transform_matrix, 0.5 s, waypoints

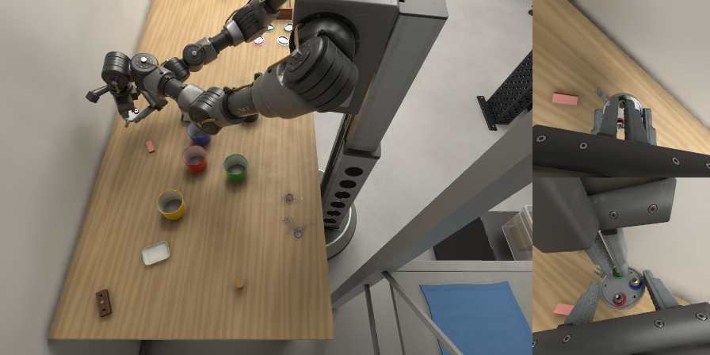R 672 53 894, 68 62 -39, 73 -64 23, 64. L 681 73 912, 30 -4 -95, 56 -80 21, 10. Base. Camera 96 702 1724, 8 -49 -87, -99 -16 1
right matrix: 0.108 0.729 0.676 0.672 0.443 -0.644 0.623 0.053 0.890 0.232 -0.393 0.894; gripper: 0.064
left matrix: 0.775 0.556 0.301 0.681 0.592 -0.805 -0.041 0.073 0.219 0.210 -0.953 0.912; gripper: 0.010
base: 0.000 0.000 0.000

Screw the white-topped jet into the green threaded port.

right matrix: 0.109 0.726 0.679 0.672 0.442 -0.647 0.621 0.052 0.890 0.233 -0.392 0.895; gripper: 0.054
left matrix: 0.873 0.387 0.296 0.681 0.417 -0.908 -0.041 0.073 0.253 0.159 -0.954 0.913; gripper: 0.007
base: 0.000 0.000 -0.001
